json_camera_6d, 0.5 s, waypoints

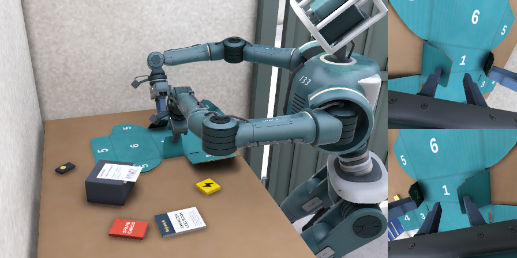R -116 -45 1552, 13 99 -2, -30 5 95, 45. L -71 16 1439, -17 54 82, -26 -83 49, 45. Base. Camera 756, 1 -89 -47
{"right": {"position": [-0.116, -0.045, 1.552], "rotation": [-0.947, 0.115, -0.300, -0.296, 0.054, 0.954], "gripper": 0.045}, "left": {"position": [-0.071, 0.016, 1.439], "rotation": [-0.949, 0.129, -0.286, -0.261, -0.830, 0.493], "gripper": 0.045}, "base": [0.000, 0.000, 0.000]}

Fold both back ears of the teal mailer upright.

{"right": {"position": [-0.114, -0.008, 1.562], "rotation": [-0.946, 0.133, -0.296, -0.291, 0.051, 0.955], "gripper": 0.045}, "left": {"position": [-0.075, 0.045, 1.463], "rotation": [-0.949, 0.128, -0.287, -0.261, -0.831, 0.492], "gripper": 0.045}, "base": [0.000, 0.000, 0.000]}
